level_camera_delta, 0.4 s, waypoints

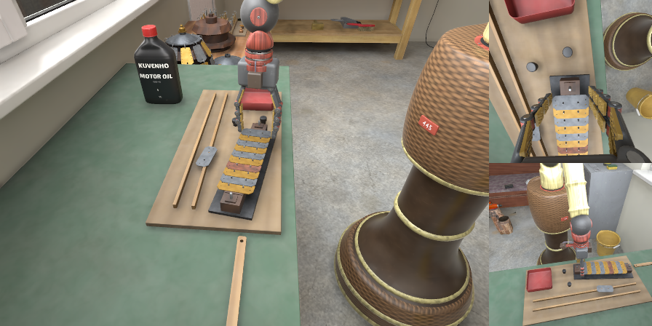R 25 444 668, -1 100 -6, 97 0 -24, 79. Camera 504, -1 65 76, 100 2 0

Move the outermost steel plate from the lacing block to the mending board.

R498485498500500500496
